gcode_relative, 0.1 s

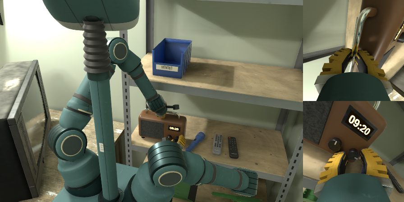R 533 -130 53, 100 2 0, 1 -73 68, 34. L 593 -28 182, 75 0 -67, -67 0 -75, 7. Camera -513 -302 875, 84 26 -49, 30 -95 1

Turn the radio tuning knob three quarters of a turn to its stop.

T1 G91 G1 X0.0 Y0.1 Z0.5 A-11.5 B-0.2 C0.1 S32.0
T2 G91 G1 X0.0 Y0.0 Z0.0 A0.0 B0.0 C0.0 S1.7
